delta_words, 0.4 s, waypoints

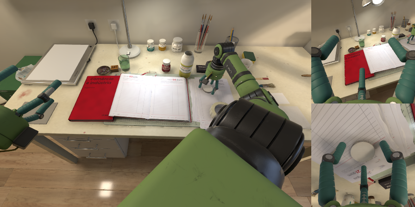R 292 578 543, 0 100 0, -99 0 16, 76. L -263 238 235, 25 7 97, 92 -33 -21, 102. Camera 605, 0 80 60, 100 0 0

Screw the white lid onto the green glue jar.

R down 4 tipaway 0 L right 0
